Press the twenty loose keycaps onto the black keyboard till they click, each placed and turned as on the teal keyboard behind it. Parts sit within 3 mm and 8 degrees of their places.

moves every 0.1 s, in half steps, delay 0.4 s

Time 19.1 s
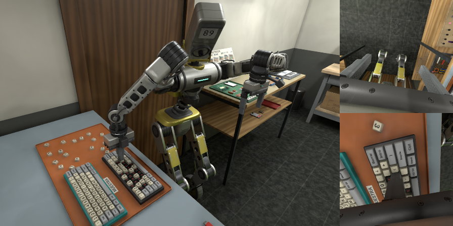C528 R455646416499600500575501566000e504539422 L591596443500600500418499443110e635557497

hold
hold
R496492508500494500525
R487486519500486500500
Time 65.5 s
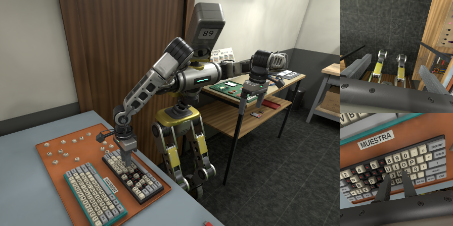C528 R461642408500600500445500583025e509536426 L590596443500600500418500443110e635557497

R430502544502582500500
R430500544500582500500
R430500544500582500500
R430500544500582500500
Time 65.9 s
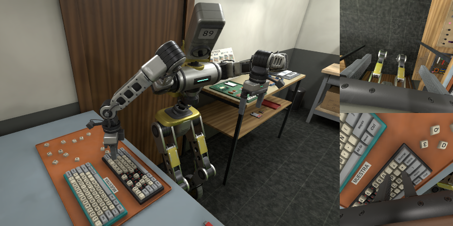C528 R449641415500600500490500600025e501539422 L590596443500600500418500443110e635557497

R432502543502580500500
R432502543502580500500
R430500544500582502500
R430500544500582502500
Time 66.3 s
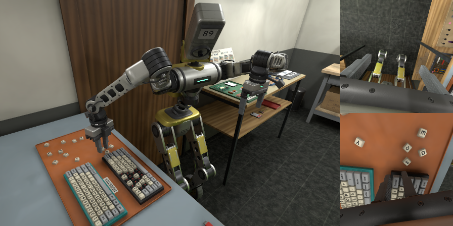C528 R432641426501600500556500583025e490544418 L590596443500600500418500443110e635557497

R430500544500582500500
R430502542500582500500
R432504545500582500500
R432506545500580500500
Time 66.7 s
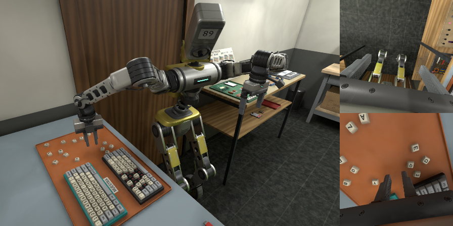C528 R418641435500600500593500537025e477551415 L590596443500600500418500443110e635557497

R436510541500576500500
R444516535500566500500
R463524524500546500500
R479526513500526500500
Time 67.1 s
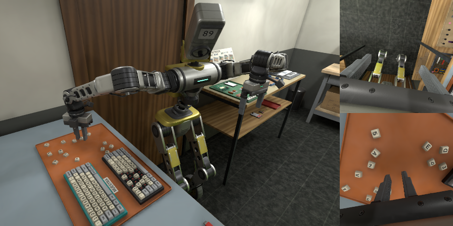C528 R405641444500600500599500485025e463559417 L590596443500600500418500443110e635557497

R492518504
R498506500500504502500
hold
hold
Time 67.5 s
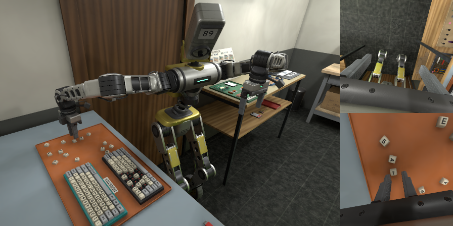C528 R391645453501600500576499435025e451566421 L590596443500600500418500443110e635557497

R498516500
R498530502
R500528502
R500516500
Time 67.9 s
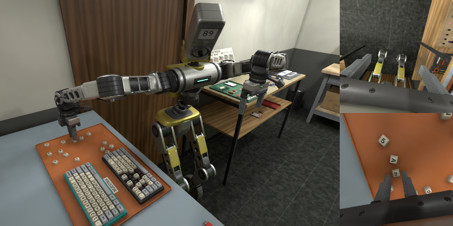C528 R390647453500600500573500431025e450567422 L590596443500600500418500443110e635557497

R500508498
hold
hold
hold
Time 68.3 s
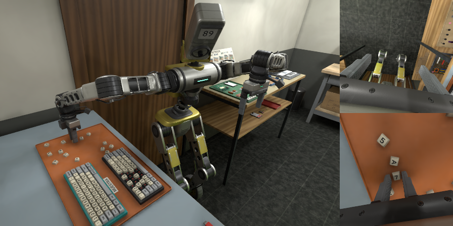C528 R390651453500600500573500431025e449568422 L590596443500600500418500443110e635557497

R500500500500498500487
hold
hold
hold
hold
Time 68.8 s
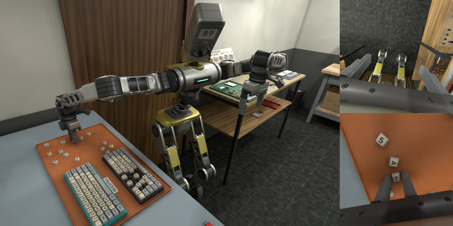C528 R390652453500600500573500431025e448568423 L590596443500600500418500443110e635557497

R500500500500502500493
R500500500500502500504
hold
hold
hold
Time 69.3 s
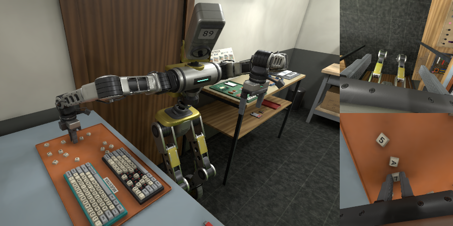C528 R390652453500600500573500432017e448568423 L590596443500600500418500443110e635557497

hold
R500484500
R500468500500498500500
R506468496500492500500
R513476491500484500500
R529482477500464500500
R546484464502444500500
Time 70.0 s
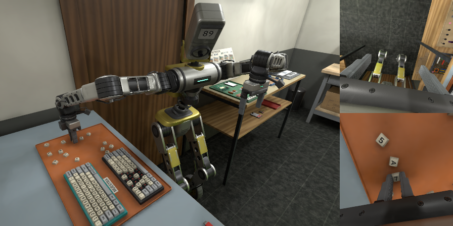C528 R390651453500600500573500431017e449568422 L590596443500600500418500443110e635557497

R559484453502428500500
R563486449500422500500
R567494447500418498500e561458489
R567498447500418498500
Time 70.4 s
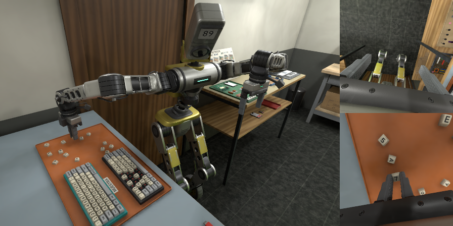C528 R393646451500600499582500442017e453565420 L590596443500600500418500443110e635557497

R565500447500418500500
R565500447500418500500
R567500447500418500500
R565498449500418500500
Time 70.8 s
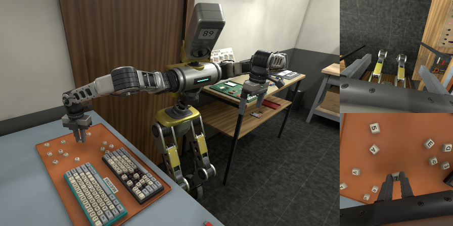C528 R406643440500600500600500495017e466557416 L590596443500600500418500443110e635557497

R565498449500418500500
R565500447500418500500
R567500445500418500500
R567500447500418498500
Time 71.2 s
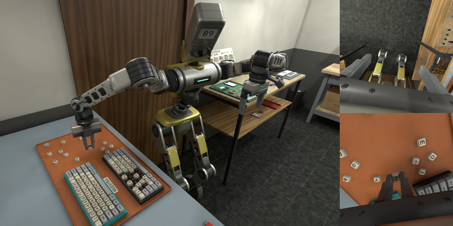C528 R420643429500600500585500553017e480550415 L590596443500600500418500443110e635557497

R565500449500418498500e537474518
R565500447498418500500
R565500447498418500500
R565500449500420500500
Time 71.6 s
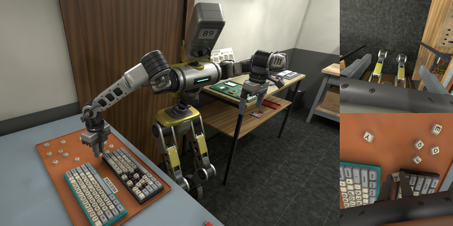C528 R432643419499600500546500589017e492544417 L590596443500600500418500443110e635557497

R561502451500426500500
R552502457500434500500
R536504472500454500500
R521506483498476498500
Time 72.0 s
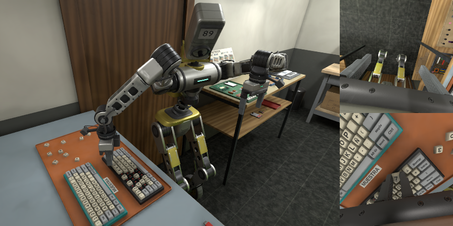C528 R448643406500600500479500598017e500540421 L590596443500600500418500443110e635557497

R508510492498490498500
R502510498500498500500
R500508502
hold
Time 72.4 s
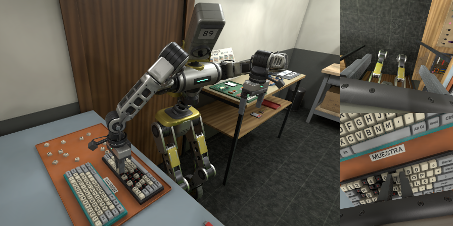C528 R459644398499600501437499577017e505539422 L590596443500600500418500443110e635557497

hold
hold
R500500500500500500510
R500500500500500500505
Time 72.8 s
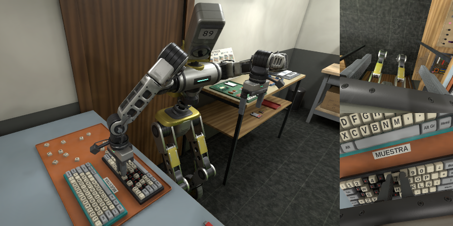C528 R460646397500600500433500575017e505540422 L590596443500600500418500443110e635557497

hold
hold
R500498500
R498494498
R498492498
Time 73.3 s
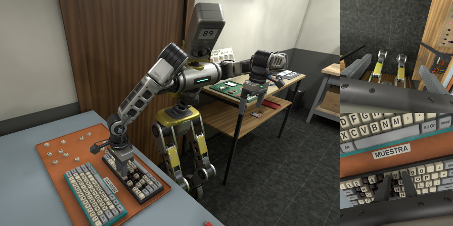C528 R460646397500600500434500575022e505540422 L590596443500600500418500443110e635557497

hold
hold
hold
R500500500500500500478
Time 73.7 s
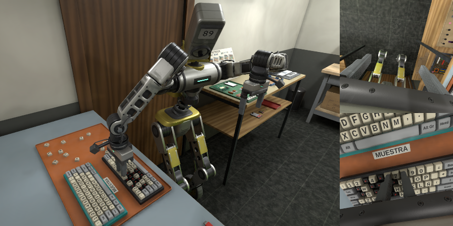C528 R460645397500600500434500575022e505539422 L590596443500600500418500443110e635557497

R500502500
hold
hold
R500504500
R500508500
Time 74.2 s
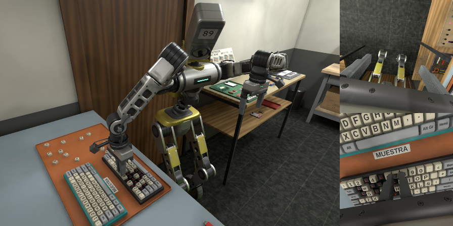C528 R460645396500600500434500575000e505539422 L590596443500600500418500443110e635557497

R500516500
R500522500
R500528500
hold
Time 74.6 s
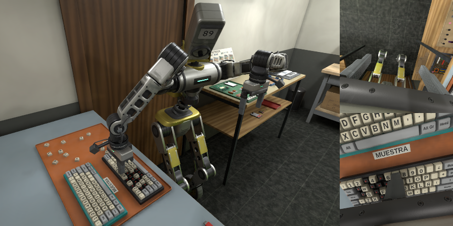C528 R460645396500600500434500575000e505539422 L590596443500600500418500443110e635557497

R500516500
R500496500
R500486500
hold
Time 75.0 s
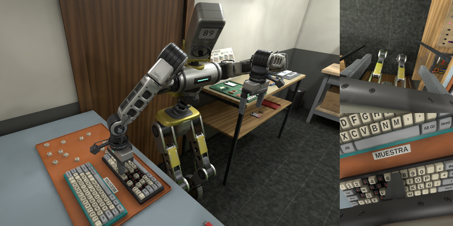C528 R460646397500600499434500575000e504540421 L591596443500600500418499443110e635557497

R500492502
R500498500
hold
R496496502500498500525
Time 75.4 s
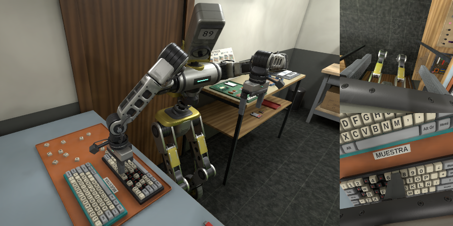C528 R460645396500600500434500575000e505539422 L590596442500600500418500443110e635557497

R486490507500492500500
R459488518500478500500
R428490532500458500500
R400494543500442500500
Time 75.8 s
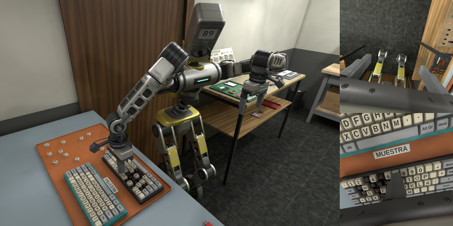C528 R460644397500600500433500575000e505539422 L590596443500600500418500443110e635557497

R383496550500432500500
R375500556500428500500
R373504555500428502500
R379510554500430502500
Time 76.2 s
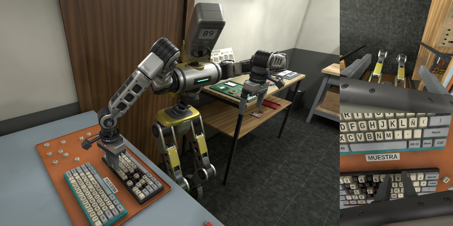C528 R449641402500600500419500558025e498536423 L590596443500600500418500443110e635557497

R391516548500436502500e409522523
R416520538500450500500e438532505
R447524523500468500500e464534492
R473522511500484502500e484524491
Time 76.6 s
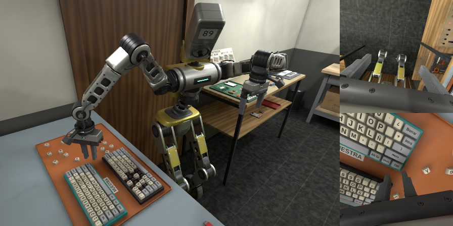C528 R422642413500600500401500510025e472534428 L590596443500600500418500443110e635557497

R490510503500494502500e496512494
hold
hold
hold
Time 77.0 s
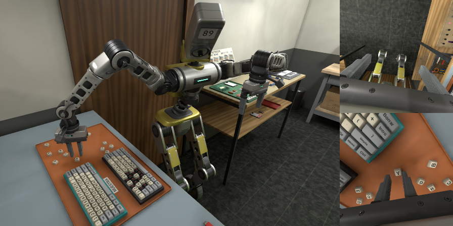C528 R407646420501600500402501480025e458540431 L590596443500600500418500443110e635557497

R502516498
R502530498
R500530498
R500518498
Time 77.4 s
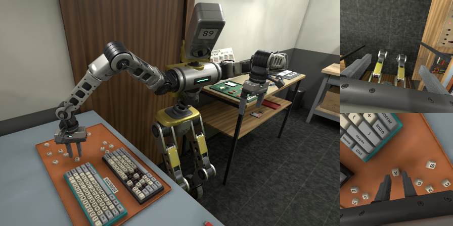C528 R406647421500600500403500477025e457542430 L590596443500600500418500443110e635557497

R500508500
hold
hold
R500500500500500500487
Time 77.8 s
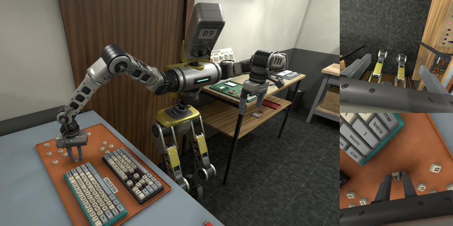C528 R406652420500600500403500477025e455544429 L590596443500600500418500443110e635557497

hold
hold
R500500500
R500500500500500500493
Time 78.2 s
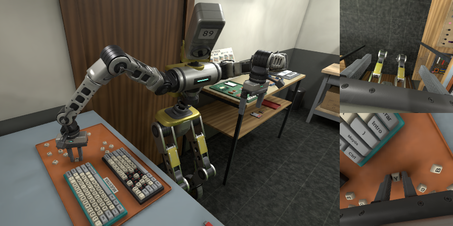C528 R406653420500600500403500477024e455545429 L590596443500600500418500443110e635557497

R500500500500500500504
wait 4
R500484500
R502466500
R510456497500504500500
R522456491500512500500
R547472482500526500500
R576490472500540500500
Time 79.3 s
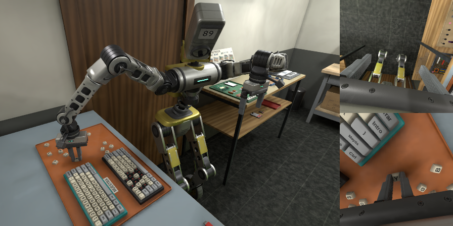C528 R406651420500600500403500477017e455544429 L590596443500600500418500443110e635557497

R596498463500550500500
R606500459500556498500
R610500460500558498500
R612500460500560498500
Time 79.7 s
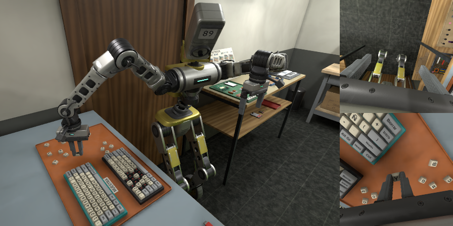C528 R412643418500600500401500487017e463538429 L590596443500600500418500443110e635557497

R610500460500560498500
R608502460500558498500
R602502463500554500500
R590504469500548500500
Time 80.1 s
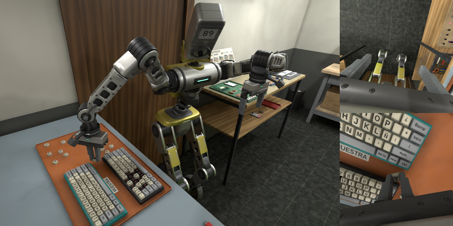C528 R433643410500600500403500526017e482536424 L590596443500600500418500443110e635557497

R561506477500532498500
R533508486500518498500
R512508495
R502508498
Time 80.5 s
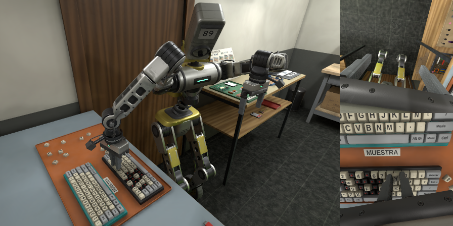C528 R454643402500600500420500560017e505539422 L590596443500600500418500443110e635557497

hold
hold
R500500500
hold
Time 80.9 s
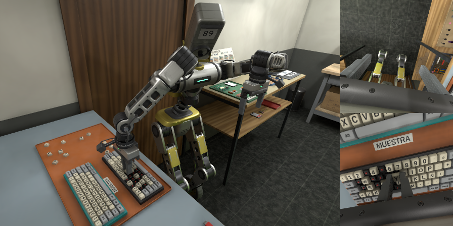C528 R465645398500600500434500575017e513542422 L590596443500600500418500443110e635557497

R500500500500502500510
R500500500500502500505
hold
R500496498
R500494498
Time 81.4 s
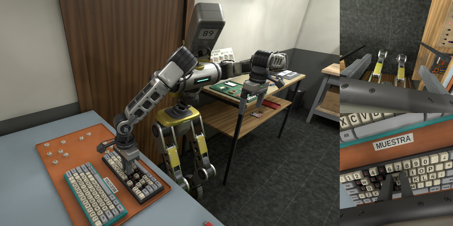C528 R465646398500600500434500575017e513542422 L590596443500600500418500443110e635557497

hold
R500498500
hold
hold
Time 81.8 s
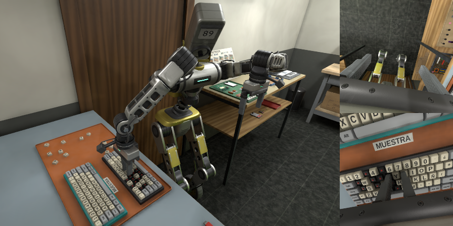C528 R465645398500600500435500576022e513542422 L590596443500600500418500443110e635557497

R500500500500500500478
hold
hold
R500502500
hold
